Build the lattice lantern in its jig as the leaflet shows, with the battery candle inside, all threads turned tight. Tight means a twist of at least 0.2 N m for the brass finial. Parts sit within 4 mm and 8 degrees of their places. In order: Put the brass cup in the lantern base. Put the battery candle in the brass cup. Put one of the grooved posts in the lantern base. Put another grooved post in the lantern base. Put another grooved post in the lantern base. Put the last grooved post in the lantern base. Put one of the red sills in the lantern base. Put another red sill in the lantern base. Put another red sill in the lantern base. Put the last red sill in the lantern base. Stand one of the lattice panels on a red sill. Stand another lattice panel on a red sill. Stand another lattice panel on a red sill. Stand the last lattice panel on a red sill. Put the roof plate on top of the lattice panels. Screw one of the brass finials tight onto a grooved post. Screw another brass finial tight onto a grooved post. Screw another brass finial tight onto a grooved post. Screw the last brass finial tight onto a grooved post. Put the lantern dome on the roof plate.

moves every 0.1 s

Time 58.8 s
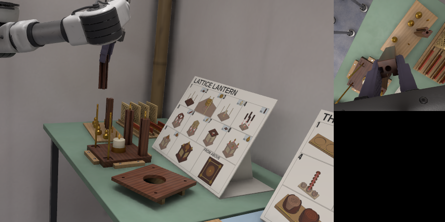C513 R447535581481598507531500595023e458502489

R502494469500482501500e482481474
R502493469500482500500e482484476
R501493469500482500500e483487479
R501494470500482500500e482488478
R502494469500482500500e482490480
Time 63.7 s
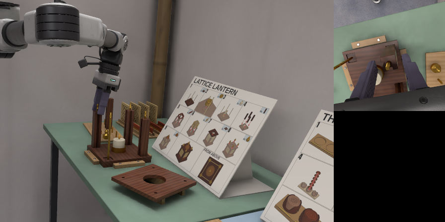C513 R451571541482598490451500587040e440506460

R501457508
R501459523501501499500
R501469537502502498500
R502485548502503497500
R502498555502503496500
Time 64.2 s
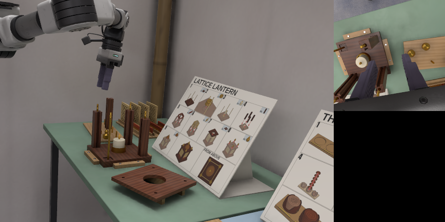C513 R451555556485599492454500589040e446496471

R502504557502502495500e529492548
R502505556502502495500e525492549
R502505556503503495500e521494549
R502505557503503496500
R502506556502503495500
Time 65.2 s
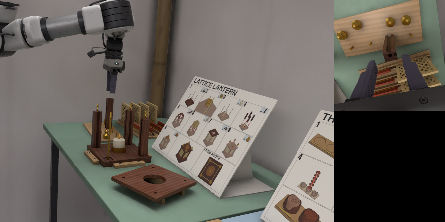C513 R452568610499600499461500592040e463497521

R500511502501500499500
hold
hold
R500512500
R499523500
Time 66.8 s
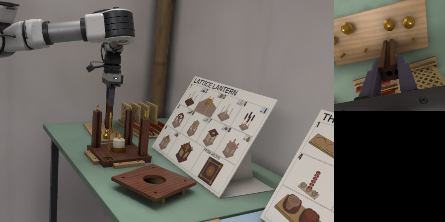C513 R451581609500600500462500592024e465503523

hold
R500496500
R501490500
R501483500
R500478500
R501475492500504500500
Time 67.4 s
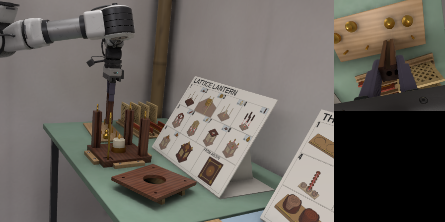C513 R451575609500600500462500592023e464500522

R503475476500511500500
R505476461500517500500
R505476454500520500500
R505477452500521500500e484489449
R506478451499522500500e484500448
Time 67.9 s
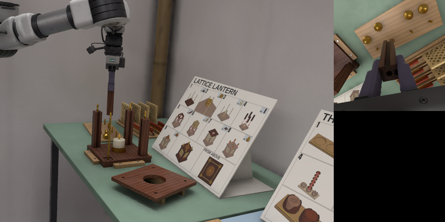C513 R454561590500600501492499600023e459492500

R506478450499522501500
R506477450500522501500
R505477451500522500500e473499453
R506478451499522500500e474508456
R507479451499522500500
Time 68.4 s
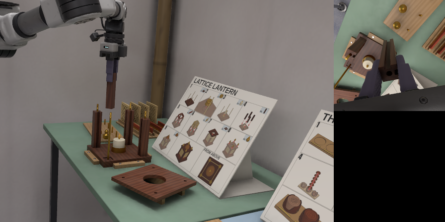C513 R457550565500600501529499596023e446492473

R506478451500522500500
R505477450500522500500
R506478450500522501500
R507478451499521501500
R506478451499521500500
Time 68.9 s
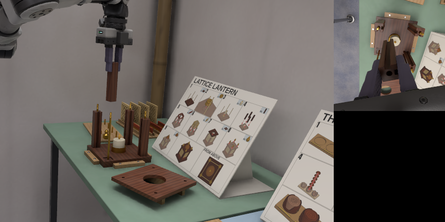C513 R461538538500600501566499576023e425490454

R506486452500521500500
R505501455500520500500
R504513466499515500500
R503519483499508500500
R501516495
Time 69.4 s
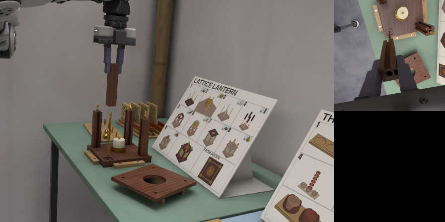C513 R464536516500600501587500550023e411492444

R500508499500501500500
hold
hold
R500500501
R500501501
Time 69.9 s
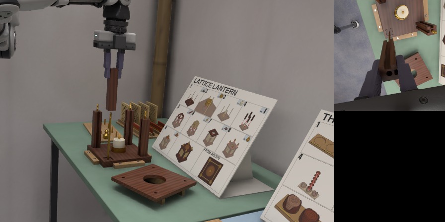C513 R464540516500600501588500548023e410493444

R500502501
R500503501499499499500
R500504501
R500507500500500500500
R500511500
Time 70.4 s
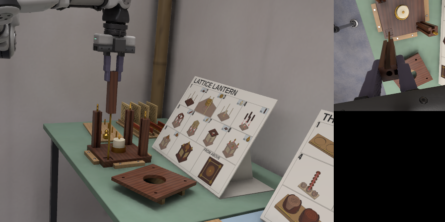C513 R464543516501600500587500549023e411494444

R500518500e500505498
R500527500e501508498
R500533500
R500537501
R500539501
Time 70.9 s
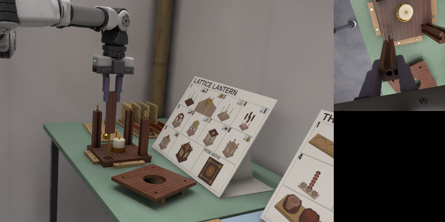C513 R464560516501600499587500549023e412500443

R500540501
R499537501
R499533501
R500526501
R500518502
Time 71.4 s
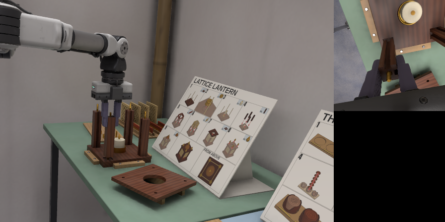C513 R464577515501600500587500549023e414509442

R500510502
R500504502
R500501502
hold
hold
R500500500500500500500
hold
hold
hold
R500500500
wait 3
R500500500500500500516
hold
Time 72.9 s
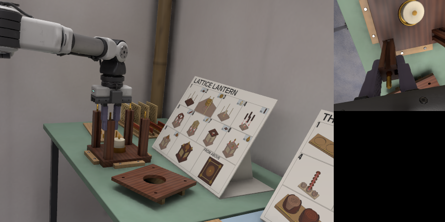C513 R464579515501600500587500549023e414510442

hold
hold
hold
hold
R500497500
R500487501
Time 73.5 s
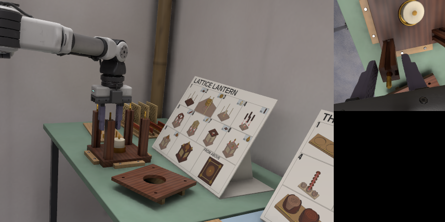C513 R464579515501600500587500549039e414510442

R500475502
R501465503
R502460508
R505465524
R507475539
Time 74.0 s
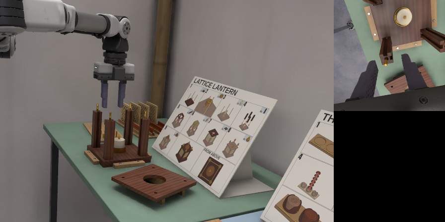C513 R465561521501600500587499549039e417500445

R509491548
R510503551
R511508552
R511508552
R510508552
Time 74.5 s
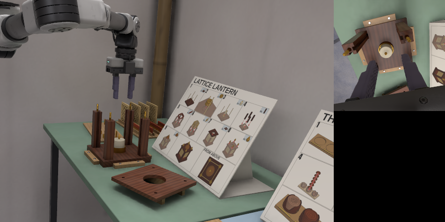C513 R470561548500600499587500549039e441497464

R509508552
R510508552
R510508552
R510509552
R510509552
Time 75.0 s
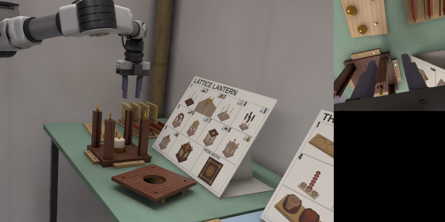C513 R475565574500600500587500549039e457499490

R510510552
R510513550500500500500
R509522545
R507533536501500500500
R504542523
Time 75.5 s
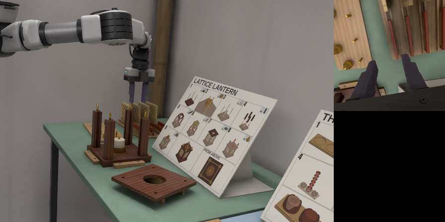C513 R479575603500600500587500548039e465506515

R502544510
R501536503
R500525500
R500512499
hold
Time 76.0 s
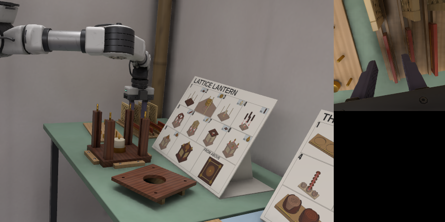C513 R480592605500600500587500548039e466515519

R500500500
R500500500
R500502500500500500482
R501510499
R501517499
R500519500
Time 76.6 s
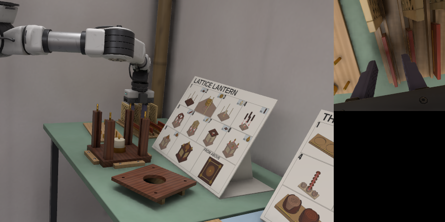C513 R480596605500600500588500548039e466517519

R500516500
R500509500
hold
R500500500
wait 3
R500500500499500500478
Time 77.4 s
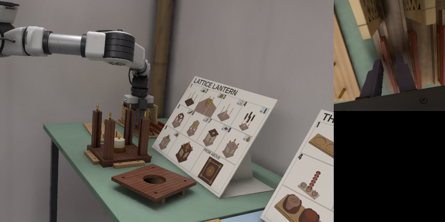C513 R480600605500600500588500548021e466519520

hold
hold
hold
hold
hold
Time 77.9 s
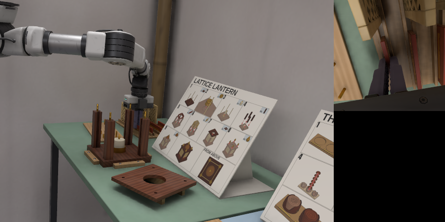C513 R480600605500600499588500548005e466519520

hold
hold
R500497500
R500488500
R500477500
R500465500
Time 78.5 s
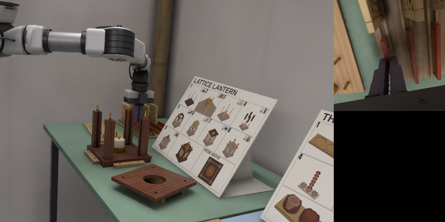C513 R480593605500600499588500548005e466516519

R500456499
R499451495
R496450488
R492456476
R489464466
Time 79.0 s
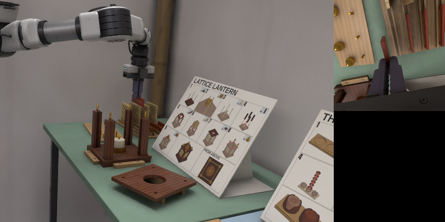C513 R478568597501600500587500549005e464502512

R486472458
R484479453
R483482451500500501500
R483482451
R484483452
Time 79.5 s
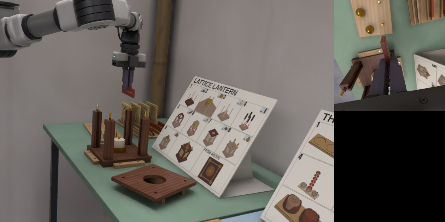C513 R470558574500600500587500549005e454494486

R484483452500500500500
R484483451e467498455
R483483451
R483483451
R483486452
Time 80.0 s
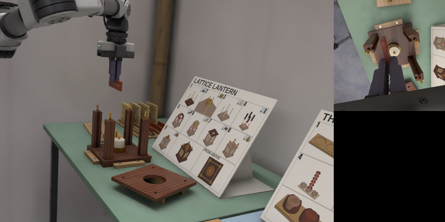C513 R461548545501600500587499549005e436492462

R484500454
R487516459
R492532474
R496541489
R499537498
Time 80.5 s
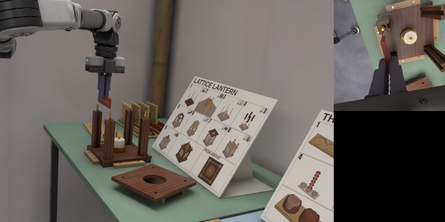C513 R456561530500600499587500549005e422501448

R500525500
R499512500
hold
hold
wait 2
R501502501500501499500
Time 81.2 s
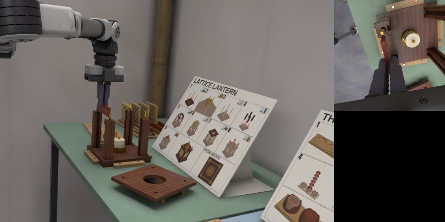C513 R456566530500600500587500549005e422504447

R501504501499501499500
R500505500
R500506500
R500508500
R500512500
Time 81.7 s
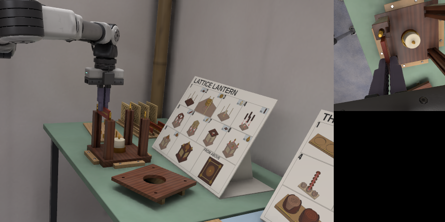C513 R456569530501600499588500548005e423505448

R500518500
R500524500
R500529501
R500532500
R500533500
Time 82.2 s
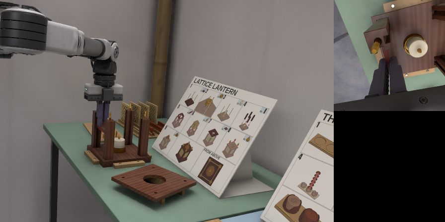C513 R456583530501600499588500548005e425511448

R500532500
R500528501
R500523500
R500517500
R500511500
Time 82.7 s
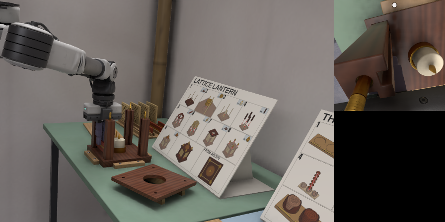C513 R456597530501600499588500548005e427518449

R500505500
hold
hold
R500500500
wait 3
R500500500500500500517
hold
hold
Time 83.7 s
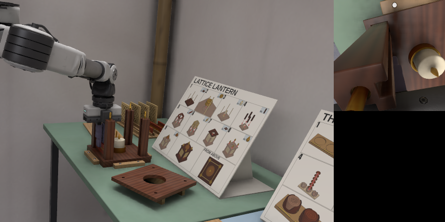C513 R456598530501600499588500548005e427519449

hold
hold
hold
R500496500
R500486500
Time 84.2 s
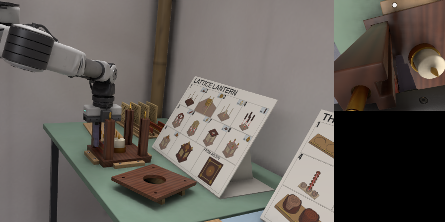C513 R456597531501600499588500548022e427519449

R500474500
R500464499
R500457499
R500452500
R501449502500500500500
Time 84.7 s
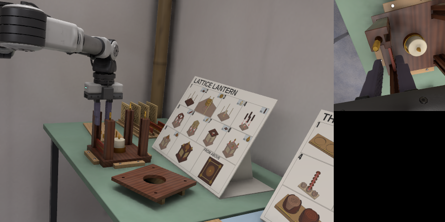C513 R456577530501600499588499548022e424507448

R504450506e501478506
R508458516
R514475531
R518492542
R520506547
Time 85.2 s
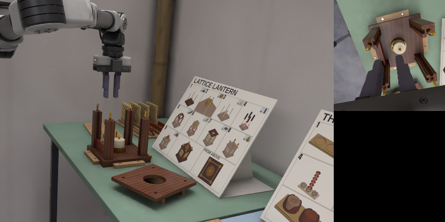C513 R461559543501600499588500548022e434498458

R520512547
R520514546
R520515546
R520515547501499500500
R520515547
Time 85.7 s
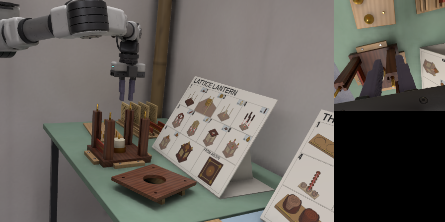C513 R472566569501600499588500548022e454501482

R520514546
R520515546500500500500
R520515546
R520516546501500500500
R520518545
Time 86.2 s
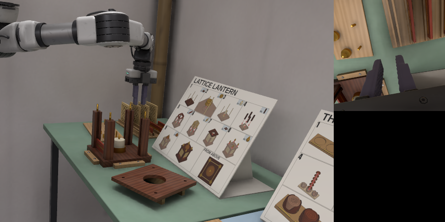C513 R482574594500600499588501548022e464507507

R518522541
R514530533
R510534523
R506530511
R503520504
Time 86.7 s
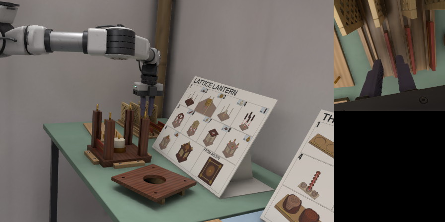C513 R489589610500600500588500548022e466516525

R501509501
hold
hold
hold
R500509499
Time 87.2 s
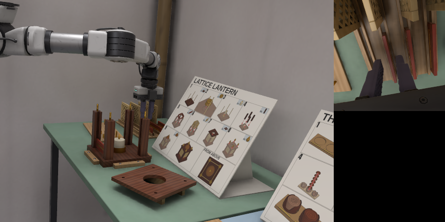C513 R489592610500600500588500548022e466517525

R500519499500499501500
R500521499
R500517500500500500500
R500510500
hold
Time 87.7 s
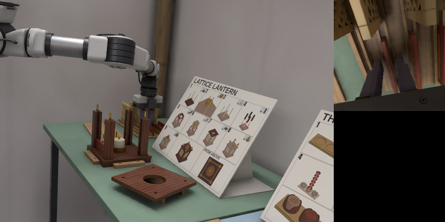C513 R489600610500600500587500549022e466522526

hold
hold
R500500500500500500478
hold
hold
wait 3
